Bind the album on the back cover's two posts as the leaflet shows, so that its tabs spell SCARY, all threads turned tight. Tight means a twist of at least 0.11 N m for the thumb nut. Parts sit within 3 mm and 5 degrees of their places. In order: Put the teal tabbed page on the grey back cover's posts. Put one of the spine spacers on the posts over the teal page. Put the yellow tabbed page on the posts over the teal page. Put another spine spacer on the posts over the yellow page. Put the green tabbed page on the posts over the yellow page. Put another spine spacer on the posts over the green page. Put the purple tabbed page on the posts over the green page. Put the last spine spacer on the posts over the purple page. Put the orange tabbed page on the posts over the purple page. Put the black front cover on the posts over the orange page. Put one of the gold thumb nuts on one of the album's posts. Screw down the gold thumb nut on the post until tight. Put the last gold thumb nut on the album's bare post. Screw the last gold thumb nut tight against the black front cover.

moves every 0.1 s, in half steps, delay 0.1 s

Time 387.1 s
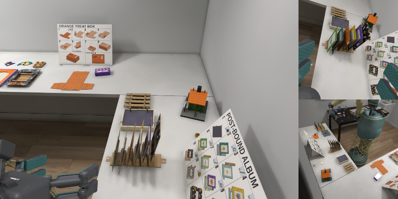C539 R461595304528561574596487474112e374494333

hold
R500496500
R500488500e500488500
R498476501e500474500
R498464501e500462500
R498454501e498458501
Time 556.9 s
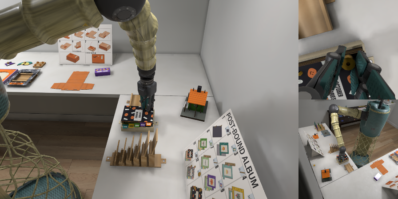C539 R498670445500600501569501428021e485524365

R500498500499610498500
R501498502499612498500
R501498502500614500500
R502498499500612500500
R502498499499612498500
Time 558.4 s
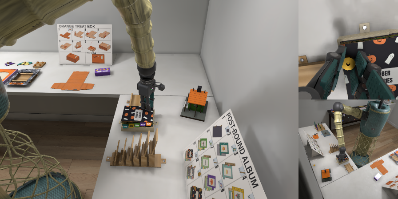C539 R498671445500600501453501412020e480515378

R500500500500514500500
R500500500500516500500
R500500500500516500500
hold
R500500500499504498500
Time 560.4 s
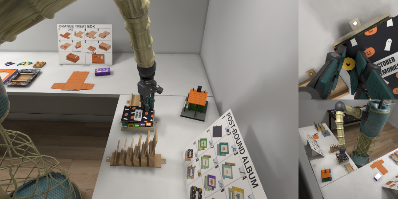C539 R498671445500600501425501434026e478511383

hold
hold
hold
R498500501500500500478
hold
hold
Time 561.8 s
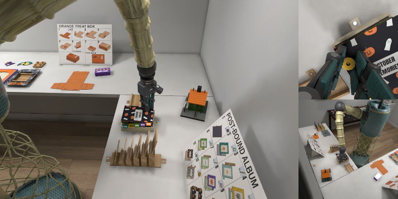C539 R498671445500600502423501436020e478511384

R500500500500522500500
R500500500500518500500
hold
hold
R500500500499502498514
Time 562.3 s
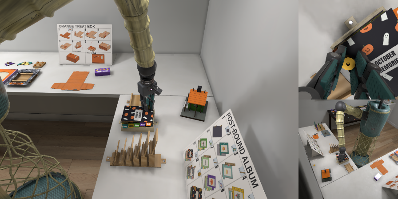C539 R498671445500600502416501446020e477510385

hold
R500498500500502500500
R498498501
hold
hold
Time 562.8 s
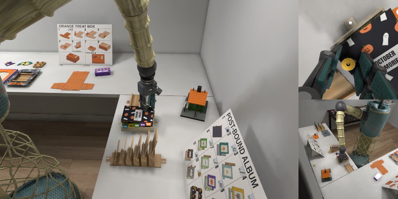C539 R498671445500600501415501447034e477510386

hold
R500464500
R504428499500494500500e484454463
R519416491498470501500
R531432484496442501500
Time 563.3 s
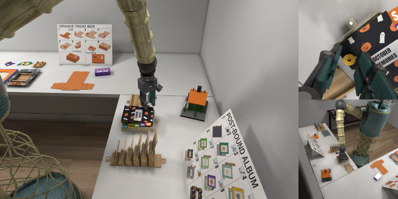C539 R499661445500600501418501443034e475504378

R543460479496422501500
R549486477497412503500
R547496475497408503500
R546496476497408500500
R543494476499408498500
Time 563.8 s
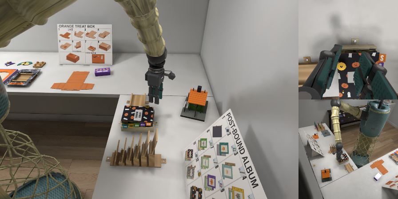C539 R511653438499600498479498402034e481513358

R544492475499408498500e510528454
R543492473496408498500
R544490475496408495500
R544490475497408497500
R543492473497408497500
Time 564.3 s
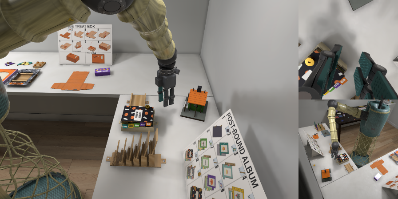C539 R523651431505600497560495420034e483520345

R546496474496408498500
R549498474495408497500
R547502475494408500500
R549504474493408501500
R549508474493410501500
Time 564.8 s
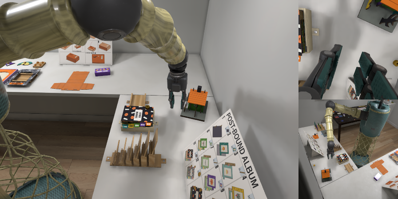C539 R536651424508600498599492493034e484528335

R550510475493412501500
R553514473491414502500
R557516472490412501500
R563520469490412498500
R569526464490412495500
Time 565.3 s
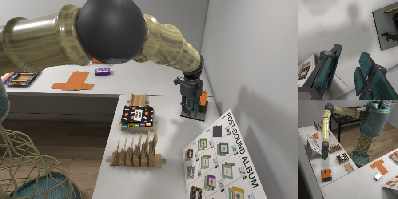C539 R551654416509600497573495569034e486537333

R578532462492416494500
R589540460492418491500
R592550466495434491500
R584562478496458493500
R569564491499478496500
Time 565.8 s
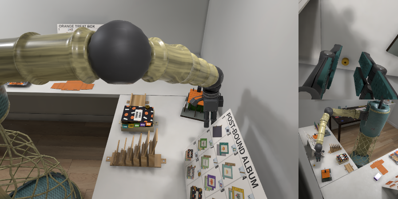C539 R574665406516599499512499599034e489551336

R548558501
R530546501500498497500
R517530501
R508516501
hold
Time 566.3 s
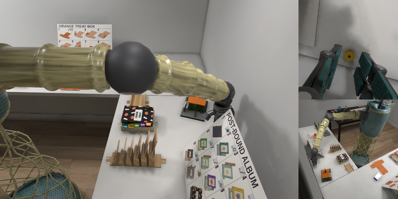C539 R584678405517598500506499600034e491560343

hold
hold
hold
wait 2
R500496503
hold
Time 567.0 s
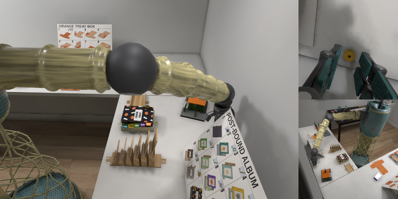C539 R585679405518598500506499600034e491560343

hold
hold
R498510501
R500522503
R503528503
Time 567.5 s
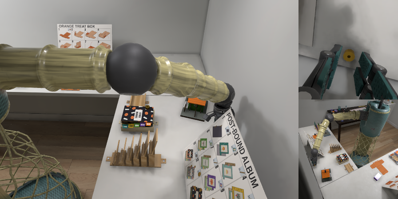C539 R585681405518598500506499600034e491562345

R503526503
R502522499
R500514500
R499508498
R500500500500500500500
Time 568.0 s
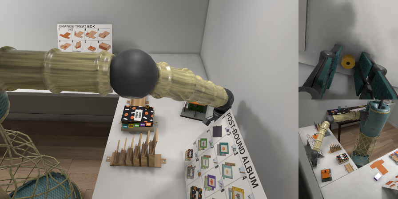C539 R585686406518598500506499600034e492566347

R500500500500500500490
R500500500500500500479
hold
hold
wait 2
R487468500500500500490e497466487
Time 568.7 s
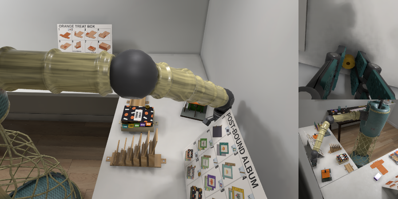C539 R586686405517598500506499600021e492566347

R471434504500498500500e495442467
R445412510500492503500
R422412520500482503500
R407426536501468504500
R396446548501456507500
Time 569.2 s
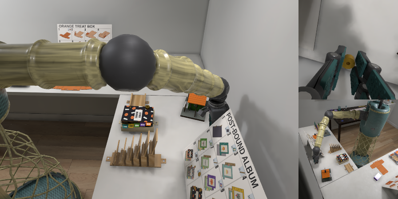C539 R573668408517598502496499600021e489549333

R394460555501452507500
R391464557501450504500
R388468557501448504500
R387470555500450503500
R385472554501452502500
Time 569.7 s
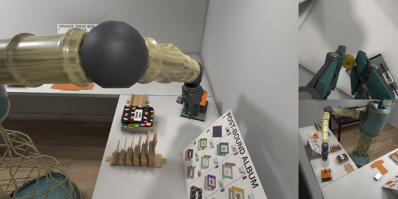C539 R545658423512599509453498588021e486542326

R386476551502454499500
R383482548500454500500
R380484545499454498500
R379488544500456497500
R379492544502456499500
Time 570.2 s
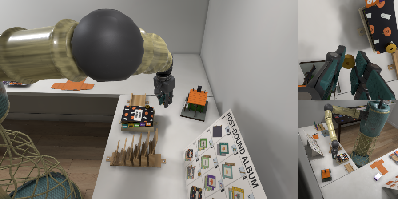C539 R514653435510599513421500561021e485537326

R379498541500458500500
R382504541501460502500
R394516539501464502500
R407530533501470502500
R435542522501480502500
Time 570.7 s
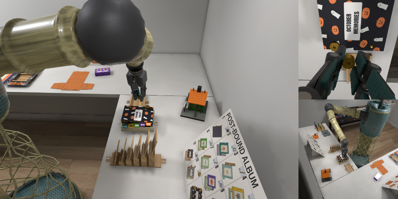C539 R484655446506599516405501530021e486535336

R462548514501488502500
R481542506
R493530501
R498514501
hold
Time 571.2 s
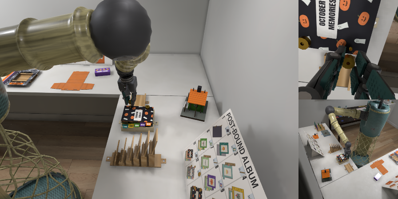C539 R477665449504598517403500522021e488538342

hold
hold
hold
hold
R500500497
hold
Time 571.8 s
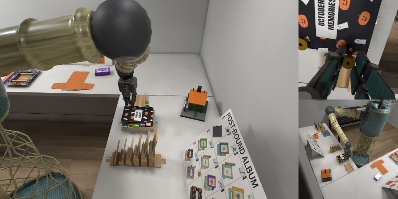C539 R477665449504598517403500522021e488538342

hold
hold
hold
R496500495502500499500
R496500490
R496500490
